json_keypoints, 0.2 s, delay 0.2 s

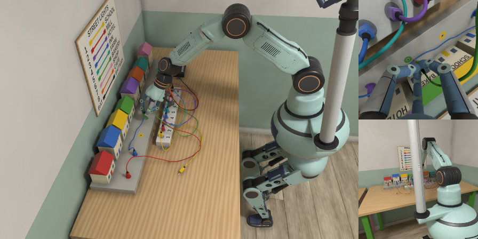R 645 63 833, 43 33 -84, 70 47 54, 1, tips 0 -3 141, 11 2 144, -10 3 144. Base. Camera 331 1077 1790, 11 -71 -69, -99 -13 -2
{"arm": {"points": [593.1, 23.4, 934.3, 637.6, 57.9, 827.8, 652.0, 67.6, 839.0], "thumb": [0.0, -3.0, 141.3], "index": [11.2, 2.5, 144.3], "middle": [-9.9, 3.2, 144.5]}, "base": [0.0, 0.0, 0.000]}

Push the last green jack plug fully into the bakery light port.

{"arm": {"points": [587.7, 7.9, 955.2, 619.8, 35.5, 840.0, 655.6, 61.0, 867.7], "thumb": [0.0, 16.9, 126.5], "index": [-23.9, -13.7, 113.2], "middle": [24.5, -13.8, 112.3]}, "base": [-0.1, 0.0, 0.000]}
